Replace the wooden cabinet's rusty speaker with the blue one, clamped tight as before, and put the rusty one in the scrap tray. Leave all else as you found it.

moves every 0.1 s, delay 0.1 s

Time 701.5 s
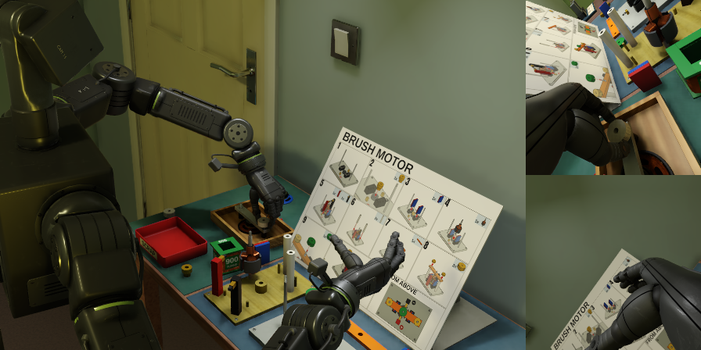C527 R540659505498484599600499502081t513490603i518589604m503590605r489590602l476588586e471682406 L500709605498600502422497563011t512477604i513444605m506463560r492466553l482467549e416639627

L498500498499447498500t502483495i503519494m500500497r500500498l501499498e490490503
L499500497499447498500r500500498
L499499498500445498500t504483495m500500497r500500498l500500498
L500499499501440498500t506483495r500500498l500500498
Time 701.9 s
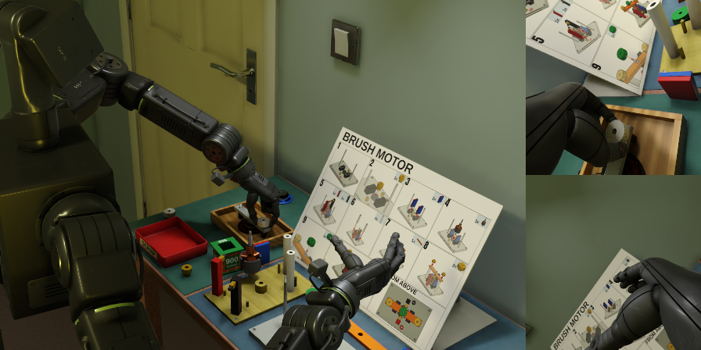C527 R540660505498484599600499502081t513490603i518589604m503590605r489590602l476588586e471682406 L499709604498600500400498508010t509476604i513444605m506463557r492466551l483466546e412634628

L500499500501436498500
L501499500501433498500m500500498r500500498l500500498e532514490
L501499500501432498500e546502484
L500500499501432499500e559483477
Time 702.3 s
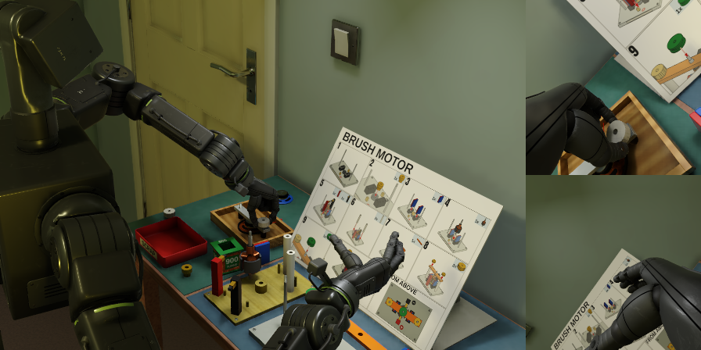C527 R540659505498484599600499502081t513490603i518589604m503590605r489590602l476588586e471682406 L499709604499600499418498443010t510477604i514445605m506463554r492466549l482467544e416639627

Re500499500 L500500499502432500500t506481494i502517494m500499499r499499499l500499499e569461466
L500500500502432501500e573448455
L500498501503435501500e567449449
L500498502503452501500e548465458
